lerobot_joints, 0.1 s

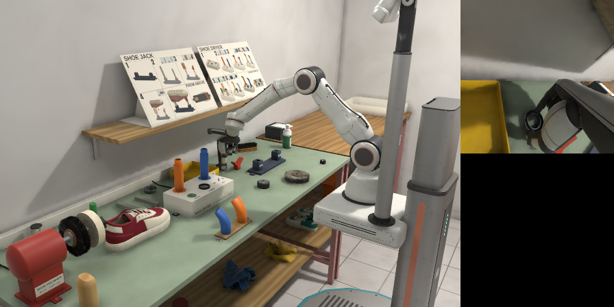R joints -2 41 87 -58 35 75, 803 -41 23, 7 5 -100, 74 -67 2, 28, tips 21 30 176, 21 99 178, 9 61 93, -14 58 83, -30 58 75. Torso joints 465. Base. Camera -458 1506 762, 58 -75 -32, -79 -62 0
{"j1.pos": -1.8, "j2.pos": 40.7, "j3.pos": 86.7, "j4.pos": -58.4, "j5.pos": 34.7, "j6.pos": 75.3, "grip.pos": 21, "thumb_x.pos": 21.0, "thumb_y.pos": 30.4, "thumb_z.pos": 176.4, "index_x.pos": 21.0, "index_y.pos": 98.8, "index_z.pos": 177.9, "middle_x.pos": 9.3, "middle_y.pos": 61.5, "middle_z.pos": 93.1, "ring_x.pos": -13.6, "ring_y.pos": 57.6, "ring_z.pos": 83.3, "little_x.pos": -30.3, "little_y.pos": 58.2, "little_z.pos": 75.2, "t1.pos": 464.9, "forward.pos": 0.0, "left.pos": 0.0, "turn_left.pos": 0.0}

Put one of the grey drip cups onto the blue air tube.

{"j1.pos": -2.8, "j2.pos": 38.4, "j3.pos": 88.4, "j4.pos": -63.8, "j5.pos": 35.3, "j6.pos": 79.4, "grip.pos": 10, "thumb_x.pos": 22.8, "thumb_y.pos": 53.5, "thumb_z.pos": 171.5, "index_x.pos": 23.8, "index_y.pos": 78.5, "index_z.pos": 173.1, "middle_x.pos": 9.3, "middle_y.pos": 61.6, "middle_z.pos": 90.5, "ring_x.pos": -13.7, "ring_y.pos": 58.4, "ring_z.pos": 80.6, "little_x.pos": -30.3, "little_y.pos": 58.9, "little_z.pos": 73.2, "t1.pos": 465.0, "forward.pos": 0.0, "left.pos": 0.0, "turn_left.pos": 0.0}
